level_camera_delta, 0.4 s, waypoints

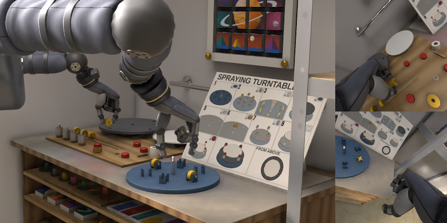R 26 309 1172, 0 100 0, 90 0 44, 36, tips 15 12 124, 15 81 125, 6 44 74, -10 40 66, -21 39 60. L -194 364 1777, 0 100 1, -84 0 -54, 10, tips 15 -30 124, 16 -65 125, 7 -44 66, -10 -40 58, -21 -40 53. Base. Camera 461, 0 18 98, 100 -1 0

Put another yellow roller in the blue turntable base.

R500500500500500500501t500500500i500500500m500500499r500500500l500500500 L560500421500525500490t501490498i502511498m500499498r499498498l500499499 B500500500
